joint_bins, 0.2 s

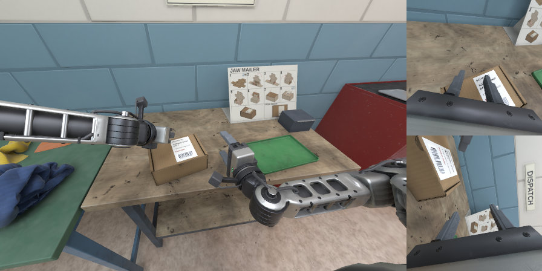R joints 43 56 -86 142 -37 -81 -1, 420 -160 144, 99 7 -10, 10 2 99, 70. L joints 108 27 -121 111 39 -45 89, 532 25 134, 70 -33 -64, -43 -90 0, 43. Torso joints 412. Base. Head -13 39. Camera 123 -20 446, 75 -18 -63, -23 -97 0

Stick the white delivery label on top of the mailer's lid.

128 128 128 128 128 128 128 162 140 154 122 143 134 135 113 162 128 128 128 128 128 128
